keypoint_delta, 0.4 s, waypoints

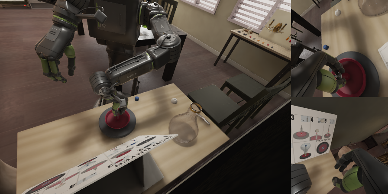R -213 288 345, -1 100 1, -42 0 -91, 19, tips 15 30 124, 24 64 125, 6 64 125, -10 40 66, -21 39 59. L -63 537 401, -14 98 -15, -65 -21 -73, 12, tips 15 -34 125, 24 -60 125, 6 -62 126, -10 -43 56, -22 -42 51. Base. Camera 1379, 10 71 70, 99 -13 0

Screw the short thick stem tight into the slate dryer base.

R500500500502500504498500496t500500500i500500500m500499500r500500500l501500500 L499499500508503510493498493t497488496i499502499m500508497r500500500l501501500 B500500500
